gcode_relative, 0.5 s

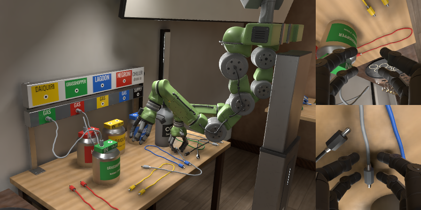R 442 26 22, 0 -1 -100, 65 76 -1, 26, tips 18 -21 146, 18 21 147, -18 21 147, -18 -21 147. L 392 460 242, 20 44 -88, -82 57 10, 34, tips 19 25 147, 18 -25 147, -18 -25 147, -18 25 147. Base. Camera -413 1390 767, 57 -77 -28, -80 -61 4

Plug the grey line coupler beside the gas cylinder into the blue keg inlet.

T1 G91 G1 X0.2 Y0.0 Z-8.1 A0.0 B0.0 C0.0 S11.4
T1 M100 (thumb) 0.0 8.5 -0.1
T1 M100 (index) 0.0 -8.3 -0.4
T1 M100 (middle) 0.0 -8.5 -0.1
T1 M100 (ring) 0.0 8.3 -0.2
T2 G91 G1 X0.0 Y0.0 Z0.0 A0.0 B0.0 C0.0 S33.9
